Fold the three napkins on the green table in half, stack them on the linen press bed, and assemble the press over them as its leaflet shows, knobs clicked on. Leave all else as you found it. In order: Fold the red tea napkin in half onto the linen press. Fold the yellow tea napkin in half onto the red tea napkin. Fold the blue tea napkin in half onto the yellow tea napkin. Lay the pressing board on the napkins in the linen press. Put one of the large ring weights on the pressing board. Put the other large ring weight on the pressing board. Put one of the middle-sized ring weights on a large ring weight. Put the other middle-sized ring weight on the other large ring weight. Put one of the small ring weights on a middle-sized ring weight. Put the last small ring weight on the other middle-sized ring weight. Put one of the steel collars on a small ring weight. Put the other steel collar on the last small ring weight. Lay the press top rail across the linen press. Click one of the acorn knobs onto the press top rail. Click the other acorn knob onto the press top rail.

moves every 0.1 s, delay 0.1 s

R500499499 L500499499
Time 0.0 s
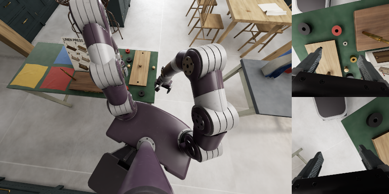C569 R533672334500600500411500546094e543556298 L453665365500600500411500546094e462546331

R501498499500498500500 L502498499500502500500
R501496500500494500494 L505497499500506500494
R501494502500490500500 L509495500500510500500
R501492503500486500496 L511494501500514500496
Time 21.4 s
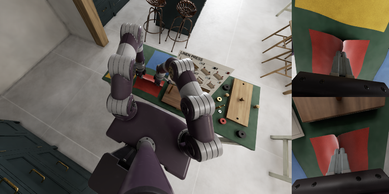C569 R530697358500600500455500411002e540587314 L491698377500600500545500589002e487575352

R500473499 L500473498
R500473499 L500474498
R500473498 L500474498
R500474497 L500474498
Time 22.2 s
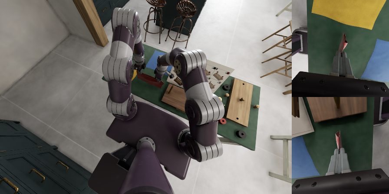C569 R529676356500600500455500411002e541570308 L490677375500600501545499589002e484557342

R491483481 L491484481
R490486479 L490486479
R491488479 L490488480
R493491483 L492491483
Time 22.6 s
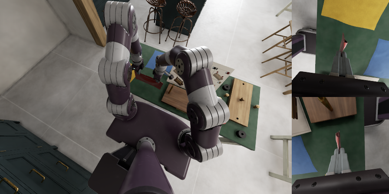C569 R525669349500600500455500411002e539562303 L487670368500600500545500589002e482550335

R495493487 L495493487
hold
R500498497
hold
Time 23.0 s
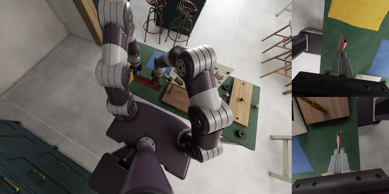C569 R523666344500600500455500411002e538558299 L484667363500600500545500589002e480547332

hold
L500499498
hold
hold
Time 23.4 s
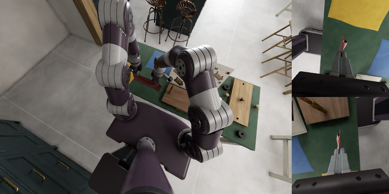C569 R523666344500600500455500411002e538558299 L484667363500600500545500589002e480547332

hold
hold
hold
hold
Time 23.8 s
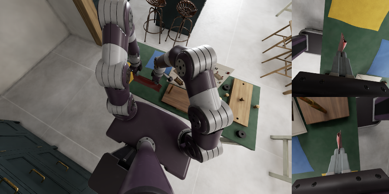C569 R523666344500600500455500411002e538558299 L484667363500600500545500589002e480547332

hold
hold
hold
hold
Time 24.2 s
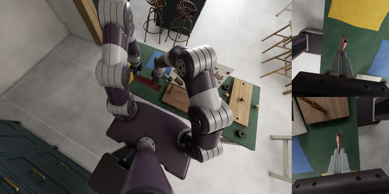C569 R523666344500600500455500411002e538558299 L484667363500600500545500589002e480547332

hold
R508499495 L508499495
R516499491 L517499490
R526499486 L526499485
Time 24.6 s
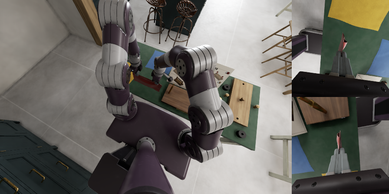C569 R524666344500600500455500411002e539558299 L485667363500600500545500589002e481547331

R531499483 L532499483
R534499481 L535499482
R534499481 L534499481
R534499482 L534499481
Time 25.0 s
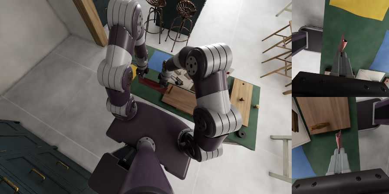C569 R536666338499600500455500411002e545554296 L497667357499600500545500589002e488546328

R535499481 L535499481
R535499481 L536499481
R535499481 L536499481
R535499482 L535499481
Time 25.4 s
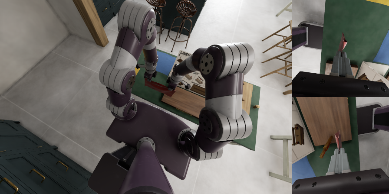C569 R550666330499600500455500411002e553550293 L511667349499600501545500589002e497546324

R534500482 L535499481
R534500482 L535499481
R534499482 L534499482
R534499482 L535499482
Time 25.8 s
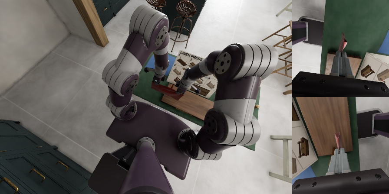C569 R564666323499600500455500411002e561548290 L525667342499600501545500589002e505547319

R534499482 L535499481
R534499482 L535499481
R534499482 L534499481
R534499482 L535499482
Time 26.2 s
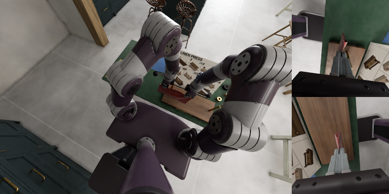C569 R578666316499600500455500411002e570547286 L539667335499600501545500589002e513549314

R534499483 L535499482
R534499483 L534499482
R534500483 L534499482
R535500486 L535499485
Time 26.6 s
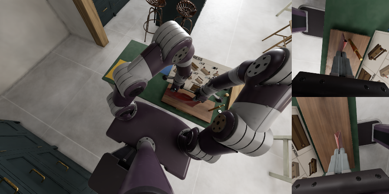C569 R592666309499600500455500411002e578546282 L553667328499600501545500589002e520551309

R535500492500500499500 L535500491
R533500505502500498500 L533501505502500497500
R530501519505500497500 L531501519505500496500
R526502529506500496500 L525501528506500496500
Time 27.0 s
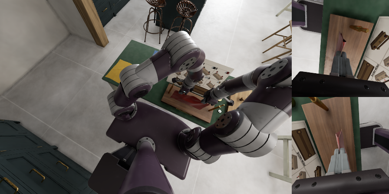C569 R607667306500600501455501411002e586548280 L568668325500600502545499589002e527556307

R522502533506500496500 L522501533507500496500
R520501534507500496500 L520502535507500496500
R519501534507500496500 L519501534507500496500
R515501527506500497500 L515500527506500497500
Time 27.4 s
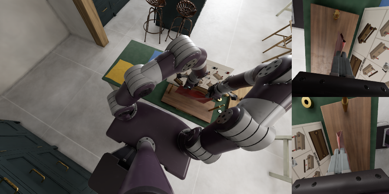C569 R617668319505599509455511411002e590553284 L578669337504599510545489589002e531562311

R510500519504500498500 L510500519504500498500
R504499510 L504499510503500498500
hold
L499499500
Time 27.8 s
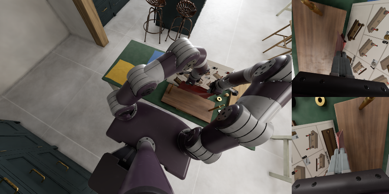C569 R622669327507599515456516412002e592556286 L583669345507599515544483588002e532565313

hold
hold
hold
L498499500
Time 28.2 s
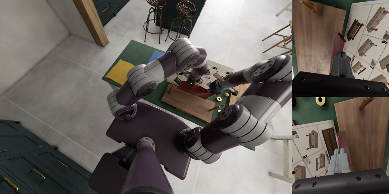C569 R622669327507599515456517412002e592556287 L583669346508598516544482588002e532565313

R497499500 L497499501
hold
hold
hold
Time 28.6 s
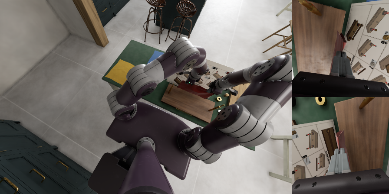C569 R621669327508599515456517412002e592556287 L583669346508598516544482588002e532565314

hold
hold
hold
hold
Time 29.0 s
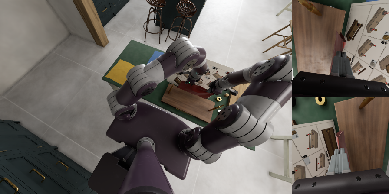C569 R621669327507599515456517412002e592556287 L583669346508598516544482588002e532565314

hold
hold
hold
hold
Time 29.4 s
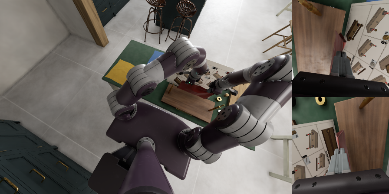C569 R621669327507599515456517412002e592556287 L583669346508598516544482588002e532565314

hold
hold
R499502497 L498502497
R499505494 L498506494
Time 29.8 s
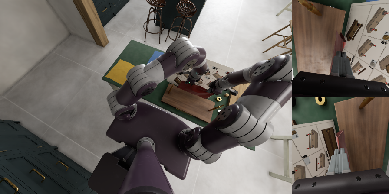C569 R621669327507599515456517412002e592556287 L583669346508598516544482588002e532565314

R499508491501500500500 L498509491
R498511489 L498512489500501500500
R497512487 L498512488
R496511487500500499500 L497512488
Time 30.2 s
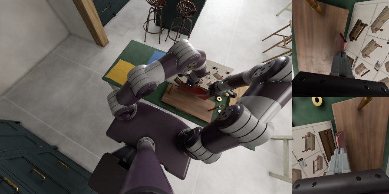C569 R621672324507598516456517412002e593557286 L583673343508598516545482588002e533567312

R495510486 L495510487
R494509487 L493510486
R492508486 L492508487
R492508486 L492508487
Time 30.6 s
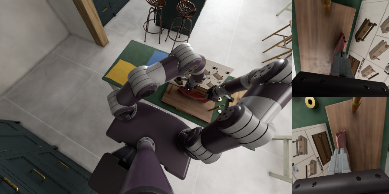C569 R620677319508598516456518412002e594559286 L581678338508598516545482588002e535568310

R492509486 L492509486499500500500
R492509486 L492510486
R493509487 L492510487
R492510487 L492510487
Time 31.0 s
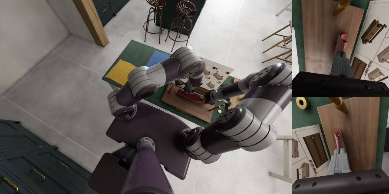C569 R617681314508598516456518412002e594561284 L578682332508599515545483588002e535569308

R492511487 L493510488
R493511487 L493511488
R493511488 L493511488
R493511488 L493512488
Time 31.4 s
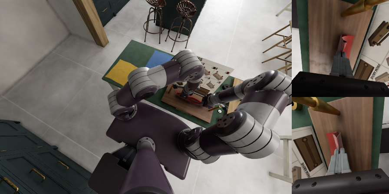C569 R615686309508598516456518412002e593565281 L576687327508599515545483588002e536571306

R493511489 L493512489
R494512489 L493512489
R494513489 L494512489
R494512489 L494513490
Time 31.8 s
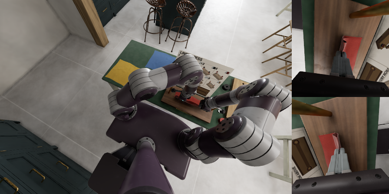C569 R613691304508598516456518412002e591570277 L573692323508599515545483588002e538574304

R493512490 L494513490
R493513490 L494513490
R494513491 L494514491
R495513491 L495514492
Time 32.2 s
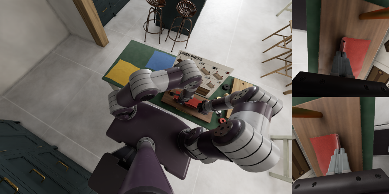C569 R610697300508598516456518412002e588576274 L571698319508599515545483588002e539578302

R496510493 L495511493
R497507495 L497507495
hold
L498501499
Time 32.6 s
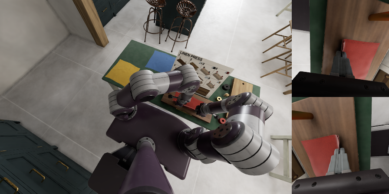C569 R609702297508598516456518412002e587581271 L570703316508599515545483588002e539582301

R499500500
hold
hold
R498499500500500500521 L499499500501500500521
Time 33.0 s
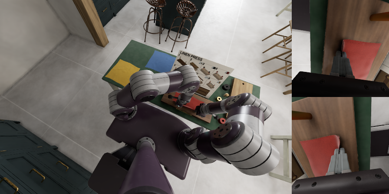C569 R609703297508598516456518412002e587581271 L570704316508599515545483588002e539582301

hold
R499499500
hold
hold
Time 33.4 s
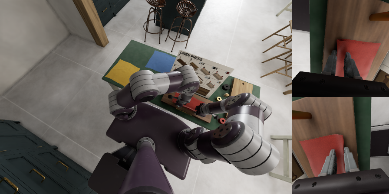C569 R609703297508598516456518412023e587581271 L570704316508598516545483588023e539583300

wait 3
R498496499500500500505 L498496499500500500505
R498487498 L498487498
R497475497500500500509 L497474496500500500512
R496462497 L497461496
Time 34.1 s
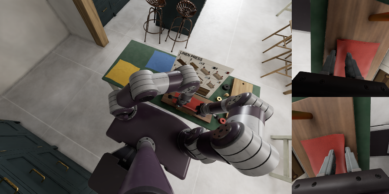C569 R609701297508598516456517412028e586579270 L570702316507598516545483588028e538581300

R494453498499500500503 L495453497499500500503
R494452502497500501500 L494452501497500501500
R493454505495500503500 L493454504495500503500
R492455508493500504500 L493454507493500504500
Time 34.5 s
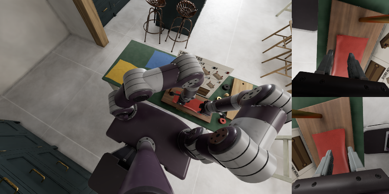C569 R607683297508599515456517412040e586561271 L569684315508599514545484588040e533565300

R491454510492500505504e494460508 L492452509493499504504
R487455512492500504500 L487453512493499504500
R482455514492500503500 L480455515493500504500
R471466519494500502500 L470466520495500503500
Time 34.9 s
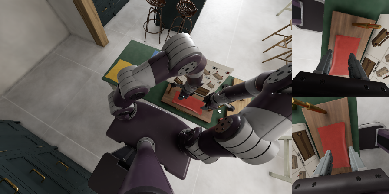C569 R603664300502600505455506411044e582544274 L565665318503600505545494589044e523551301

R464479526 L464478526
R459489529 L459489530499500501500
R457495529 L457495530
R456498529 L455498529
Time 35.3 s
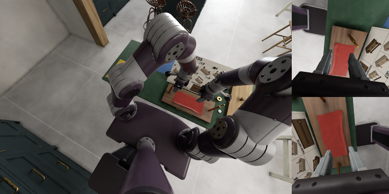C569 R591654310501600500455500411044e573540275 L552655329501600500545499589044e512544306

R456499528 L455498529
R456499528 L456498529
R455499529 L456498529e481495514
R455499529 L455498529e481496514
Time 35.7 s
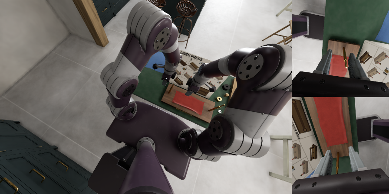C569 R573654322501600499455500411044e565541281 L535654341501600500545500589044e503541312

R456499529 L455498529e480498514
R455499528 L455499529e480500513
R456499528 L456498529e480501514
R456499528 L457498529e481501515
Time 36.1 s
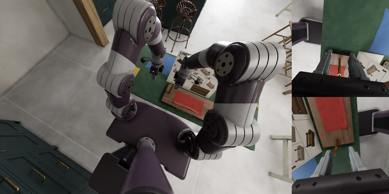C569 R555654334501600499455500411044e556545288 L517654352501600500545500589044e494540317

R456499529 L456498530
R457499528 L457498529
R457499528 L457498528
R464499523 L464498523
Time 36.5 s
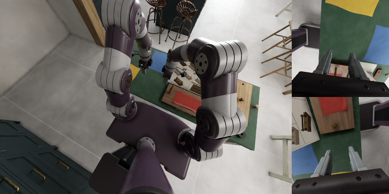C569 R538654345501600499455500411044e547551295 L499654365501600500545500589044e486541323

R473500516 L473498517
R485499508 L485498509
R495499503
hold
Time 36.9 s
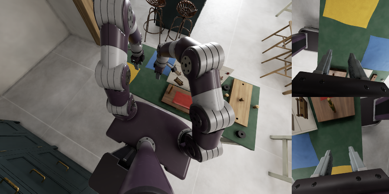C569 R526654353501600499455500411044e542556299 L488654372501600500545500589044e481543327

hold
hold
hold
R500499498
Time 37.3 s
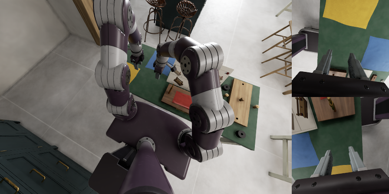C569 R526654353500600500455500411044e541556299 L488653372500600500545500589044e480543327

L501499498
R501499498
hold
hold
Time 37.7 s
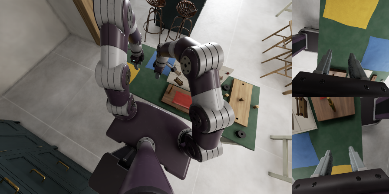C569 R526654353500600500455500411044e541556299 L488653372500600500545500589044e481543327

hold
B500502500
B500508500
B500519500
B500531500
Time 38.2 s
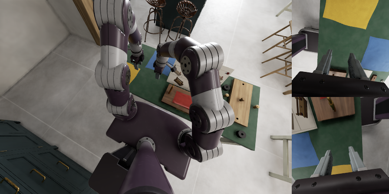C569 R526654353500600500455500411044e540556300 L487653372500600500545500589044e480543328

B500542501
B501550501
L498500500 B501558501
B501563500
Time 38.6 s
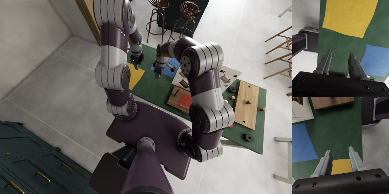C569 R526654353500600500455500411044e541556300 L487653372500600500545500589044e480543328

B500564501
R500499498 B500563501
B500562501
B501558500
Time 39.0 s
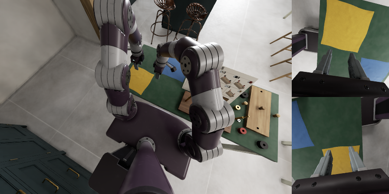C569 R526654353500600500455500411044e542556299 L488654372501600500545500589044e481543327

B501552500
B500543501
B500533501
B500521500
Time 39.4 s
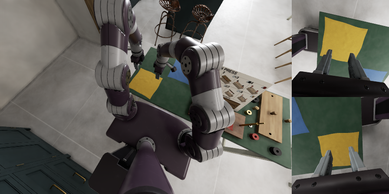C569 R527654353500600499455500411044e542556298 L489654372501600500545500589044e482543326

B500510500
hold
hold
hold
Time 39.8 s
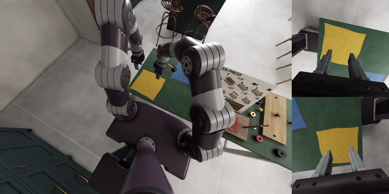C569 R527654353500600500455500411044e542556298 L489653372500600500545500589044e482543326

hold
hold
hold
hold
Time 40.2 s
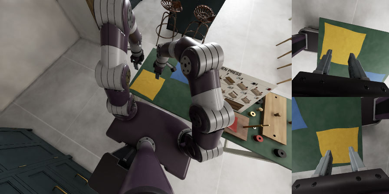C569 R526654353500600500455500411044e541556299 L488654372501600500545500589044e481543327

hold
R501509500 L501509501
R501520502500501500500 L501521504500501500500
R501532505500502500500 L501534508500502500500
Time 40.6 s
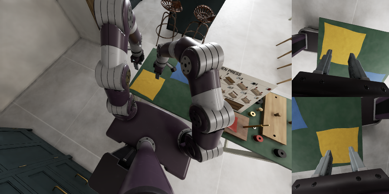C569 R526655353500600500455500411044e541557300 L488655373500600500545500589044e481544328

R502539506500503500500 L502541510500503500500
R502542506501503500500 L502544510501503500500
R502543505501503500500 L502544508501503500500
R501544503 L502544505
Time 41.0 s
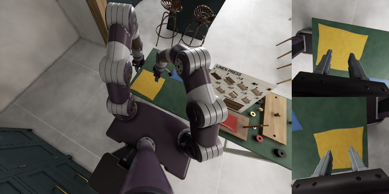C569 R527670356500600499452499412044e540567306 L488671376500600499548500588044e483555339

R501545502501501501500 L502545504501501500500
R501545501 L501546502
R501546500 L501546501
R501546499 L501546499
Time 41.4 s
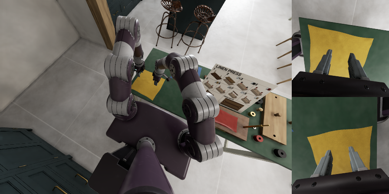C569 R527689358500600499450499413044e539581312 L489690379500600499550500587044e484570349

R501544498 L500544499
R501536498 L500536499
R501525499 L500524499
R500512499 L501512499
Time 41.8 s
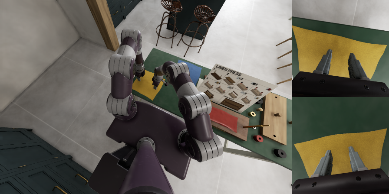C569 R527707357500600499450499413044e538596315 L489709379500600499550501587044e485585355

R500503499
hold
hold
L500499499
